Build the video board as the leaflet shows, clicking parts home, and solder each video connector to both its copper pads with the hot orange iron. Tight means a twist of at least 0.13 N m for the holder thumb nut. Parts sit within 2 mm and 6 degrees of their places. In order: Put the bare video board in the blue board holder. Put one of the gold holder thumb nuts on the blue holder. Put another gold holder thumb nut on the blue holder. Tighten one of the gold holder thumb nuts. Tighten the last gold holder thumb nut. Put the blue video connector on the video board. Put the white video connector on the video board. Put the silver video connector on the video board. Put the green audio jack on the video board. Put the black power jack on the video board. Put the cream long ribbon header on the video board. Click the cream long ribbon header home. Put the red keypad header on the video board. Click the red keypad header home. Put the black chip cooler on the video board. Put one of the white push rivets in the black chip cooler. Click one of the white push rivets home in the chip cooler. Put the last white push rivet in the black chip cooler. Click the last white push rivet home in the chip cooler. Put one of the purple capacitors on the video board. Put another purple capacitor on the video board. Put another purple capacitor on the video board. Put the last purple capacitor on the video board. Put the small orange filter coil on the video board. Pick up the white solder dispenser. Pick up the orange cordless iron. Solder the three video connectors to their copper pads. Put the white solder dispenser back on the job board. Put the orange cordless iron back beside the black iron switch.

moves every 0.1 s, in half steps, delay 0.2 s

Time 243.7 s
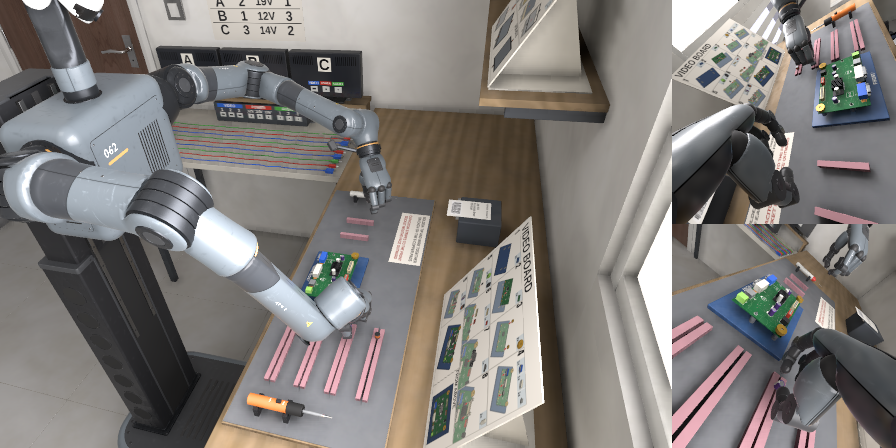C538 R496704423500600500526500597008t517529608i525563609m506544575r487540566e438590380 L513684507499600499467500594017t517477608i526431609m506456575r487460566e433617574

R500500500
Rt500505499i500495500
hold
Ri500495500
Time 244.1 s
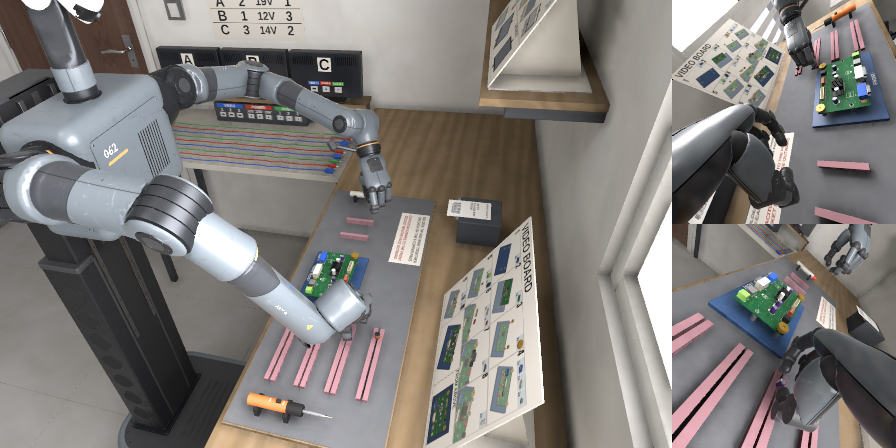C538 R496705423500600500526500597008t518529608i525563609m506544575r487540566e438591379 L513684507499600499467500594017t517477608i526431609m506456575r487460566e433617575

Rt500502500i500495500
Ri500495500
Rt500502500i500495500
Rt500500499i500499499
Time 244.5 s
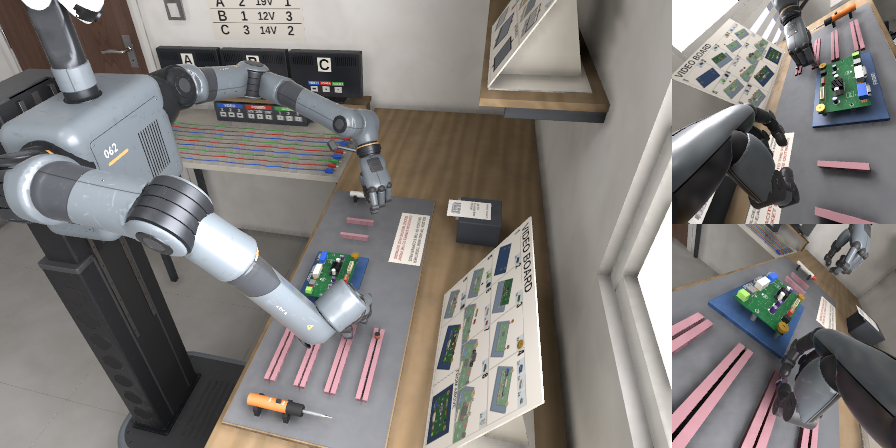C538 R496705423500600500526500597000t518534607i525557609m506544575r487540566e438591379 L513684507499600499467500594017t517477608i526431609m506456575r487460566e433617575

Rt501503498i500498498m500500498r500500499
R500494500t501505498i500496498m500500497r500500498
R500480500r500500497e493492485
R497460507m500500498e488476478
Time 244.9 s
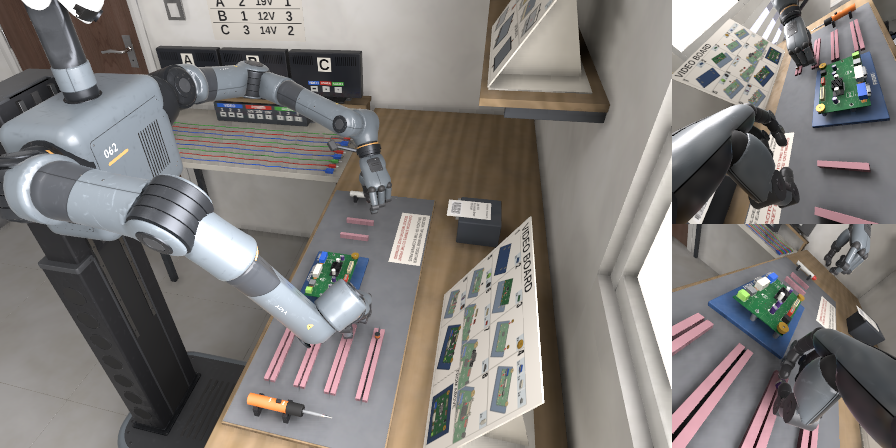C538 R496705423500600500526500597000t518534607i525555609m506544574r487540566e438591379 L513684507499600499467500594017t517477608i526431609m506456575r487460566e433617575

R491436518t501505498i500494497m500500498r500501498e483458475
R480438546502504500500t501506498m500500497r500501498e484456480
R467464577500510500500t501507497i500493496r500501498e493474493
R458488597500514500500e501492504
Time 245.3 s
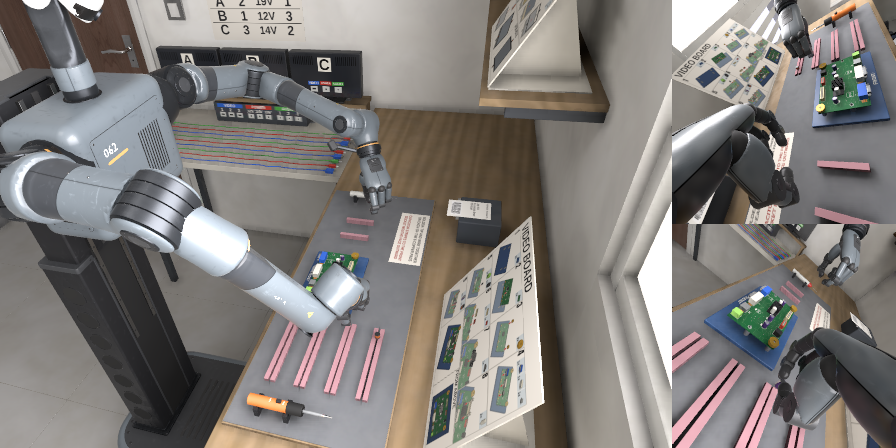C538 R495695426501600500526500596000t517535607i525555609m506544571r487541563e435586375 L513684507499600499467500594017t517477608i526431609m506456575r487460566e433617574

R458498605500514500500t501508497i499492495m500500498r500500498 L500500502
R459502599500512500500
R463506586500512500500t501510496i499490494r500500498
R471514566500510500500 L500500498
